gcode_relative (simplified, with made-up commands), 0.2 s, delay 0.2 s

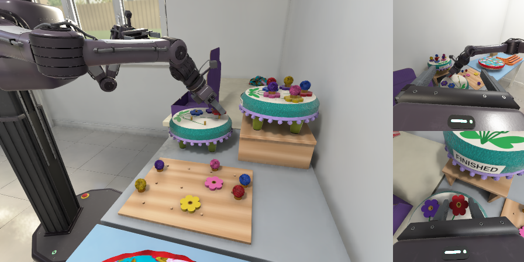R 718 -153 153, 64 11 -76, 17 -99 0, 47. L 445 92 402, 56 -83 -7, -83 -55 -12, 110. Base. Camera 564 -860 414, 8 89 -44, 99 -10 -2

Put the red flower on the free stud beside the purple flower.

T1 G91 G1 X0.2 Y-0.6 Z-4.2 A0.0 B0.0 C0.0 S45.0
